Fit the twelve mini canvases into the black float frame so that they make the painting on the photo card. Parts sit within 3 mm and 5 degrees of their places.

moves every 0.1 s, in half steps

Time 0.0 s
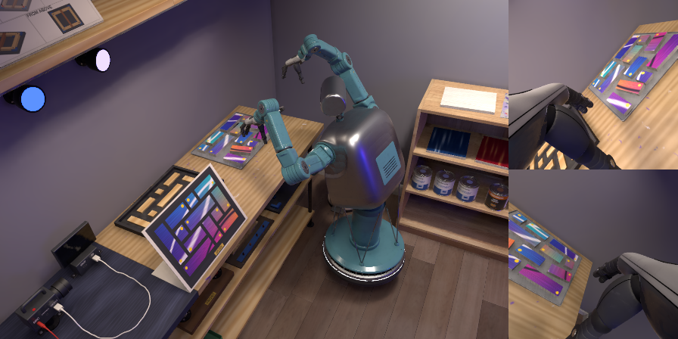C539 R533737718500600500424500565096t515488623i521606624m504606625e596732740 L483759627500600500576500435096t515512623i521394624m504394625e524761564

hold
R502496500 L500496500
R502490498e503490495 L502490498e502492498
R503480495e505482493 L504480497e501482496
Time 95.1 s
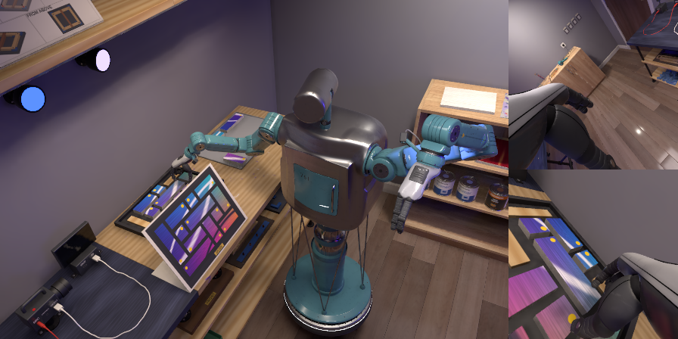C539 R395803618499599488400500510039t515509624i515584625m506544570e480783644 L585693434500600500561500579096t515512623i521394624m504394625e649683488

R603500590482438499500m500499504
R606500591481436497500
R606500591481436495500m500500502
R603502590480436493500
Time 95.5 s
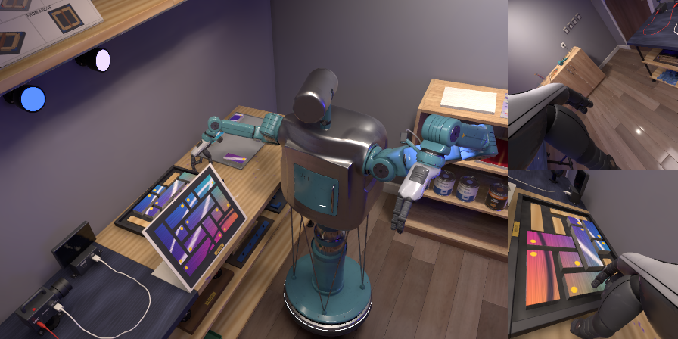C539 R418803637509597477407500464039t515509624i515584625m506543574e502777655 L585693434500600500561500579096t515512623i521394624m504394625e649683488

R603502590480436489500e526464528
R604502587482436488500
R597504581484440487500
R588508574486446486500
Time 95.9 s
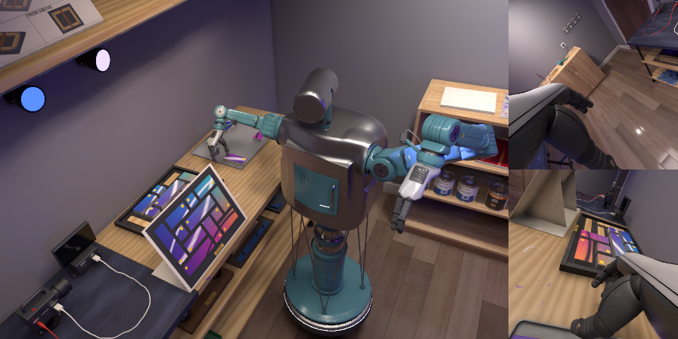C539 R437803653525593474428500431039t515509624i515584625m506544574e506769661 L585693434500600500561500579096t515512623i521394624m504394625e649683488

R574514561490452487500
R560522547493462488500
R541524531496474491500e488476513
R522524517500486494500e494480511
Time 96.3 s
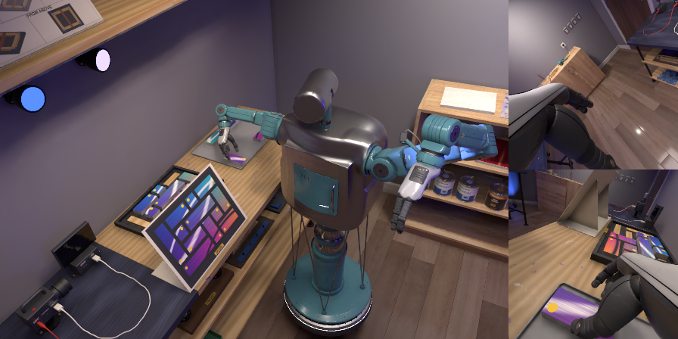C539 R450807664538590478450500413039t515509624i515584625m506544574e503763664 L585693434500600500561500579096t515512623i521394624m504394625e649683488

R509518507500494496500e496488506
hold
hold
hold
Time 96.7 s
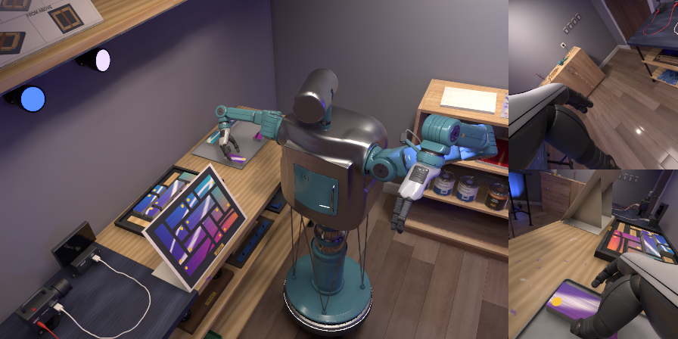C539 R451809665540589478451501413039t515509624i515584625m506544574e502762665 L585693434500600500561500579096t515512623i521394624m504394625e649683488

R500510500
R500520500499500503500
R500524500
R500522500500500500500t500503500i500497500
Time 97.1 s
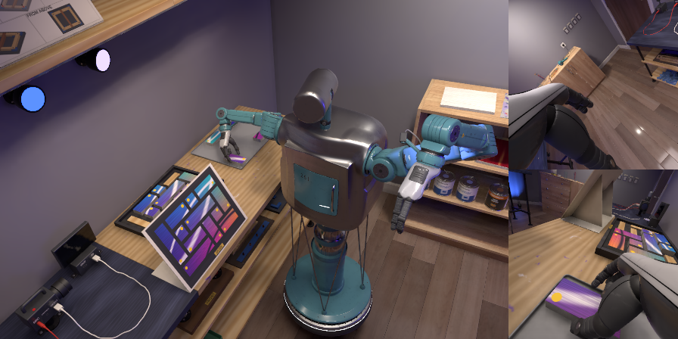C539 R451812665539589478451500413039t515509624i515584625m506544574e502763665 L585693434500600500561500579096t515512623i521394624m504394625e649683488

R500518500t500509500i500491500
R498512501t500502500i500498500
R500506500t501507500i501494500m500500499
Rt500498500i500496500
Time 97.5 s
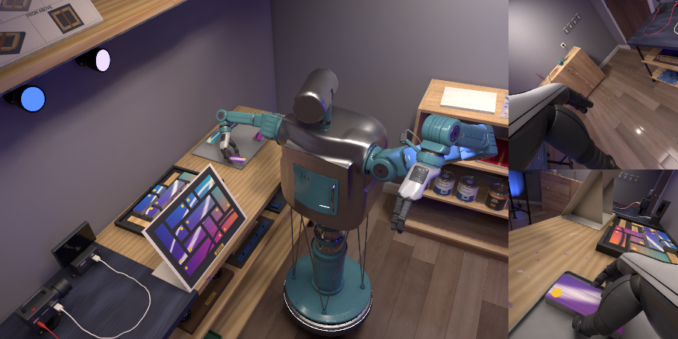C539 R451815665539589478451500413031t515515624i515578625m506544574e501764664 L585693434500600500561500579096t515512623i521394624m504394625e649683488

Rt500503500
R500496500t500509499i501491499m500500498
R500482500t501516498i502487498m500500497
R497462499500502500500t501516498i502486498m500500497
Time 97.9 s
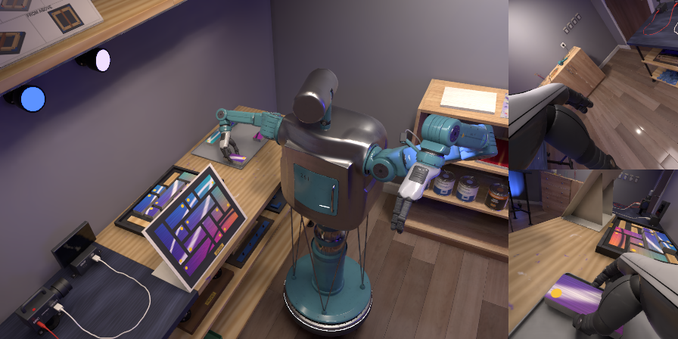C539 R451812665539589478451500413029t515516624i516576626m506544571e502764664 L585693434500600500561500579096t515512623i521394624m504394625e649683488

R489444494500504500500t501517498i501483497m500500497
R473436487500510500500m500500497
R441448472500522500500t501517497m500500497
R412466453500534500500m500500497
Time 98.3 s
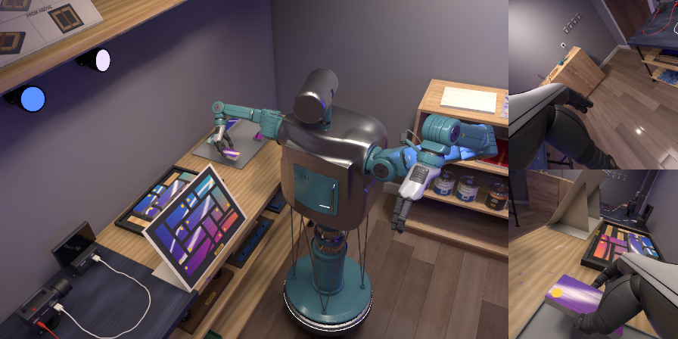C539 R442801660537589474442500419028t515516624i515576625m506544568e501761666 L585693434500600500561500579096t515512623i521394624m504394625e649683488

R395482437498542501500
R389492428498548501500m500500497
R390498419500552500500
R393500411500552500500
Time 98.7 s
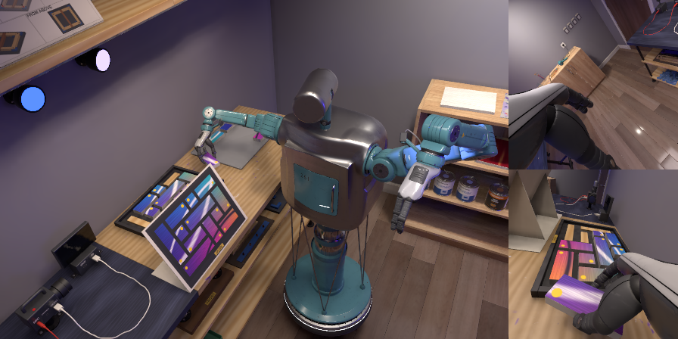C539 R419799644526589463418501443028t515516624i515576625m506544565e494765663 L585693434500600500561500579096t515512623i521394624m504394625e649683488

R399500405501552502500m500501498
R404502401501554502500e480520482
R412500395499556503500
R420502388499556503500
